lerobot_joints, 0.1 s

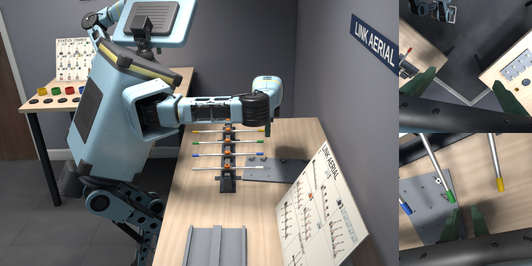R joints 125 45 -99 99 93 -84 90, 533 -243 871, -1 0 -100, 61 79 0, 23. L joints 44 116 25 125 135 -103 44, 289 356 1137, 0 0 -100, 0 100 0, 110. Torso joints 364. Base. Camera -296 -1437 1628, 36 81 -46, 90 -43 -7
{"right_j1.pos": 125.0, "right_j2.pos": 45.5, "right_j3.pos": -99.2, "right_j4.pos": 98.6, "right_j5.pos": 92.9, "right_j6.pos": -84.0, "right_j7.pos": 90.2, "right_grip.pos": 21, "left_j1.pos": 43.5, "left_j2.pos": 116.4, "left_j3.pos": 25.2, "left_j4.pos": 125.5, "left_j5.pos": 134.9, "left_j6.pos": -102.7, "left_j7.pos": 43.7, "left_grip.pos": 100, "t1.pos": 363.6, "forward.pos": 0.0, "left.pos": 0.0, "turn_left.pos": 0.0}

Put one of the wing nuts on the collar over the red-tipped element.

{"right_j1.pos": 123.5, "right_j2.pos": 47.1, "right_j3.pos": -99.3, "right_j4.pos": 89.1, "right_j5.pos": 92.5, "right_j6.pos": -83.1, "right_j7.pos": 81.1, "right_grip.pos": 21, "left_j1.pos": 43.4, "left_j2.pos": 116.4, "left_j3.pos": 25.1, "left_j4.pos": 125.6, "left_j5.pos": 134.8, "left_j6.pos": -102.6, "left_j7.pos": 43.8, "left_grip.pos": 100, "t1.pos": 364.6, "forward.pos": 0.1, "left.pos": -0.1, "turn_left.pos": 0.0}
